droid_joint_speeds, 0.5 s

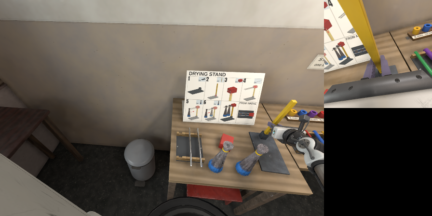R joints 80 78 -98 85 -79 23 -26, 880 -275 119, 83 25 -49, 29 -96 0, 16. Torso joints 672. Base. Camera 244 34 686, 64 30 -71, 43 -90 0

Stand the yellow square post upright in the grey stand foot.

[-0.02, -0.05, -0.01, -0.04, 0.01, 0.00, -0.05, 1.00, 0.000, 0.000, 0.000, 0.000]
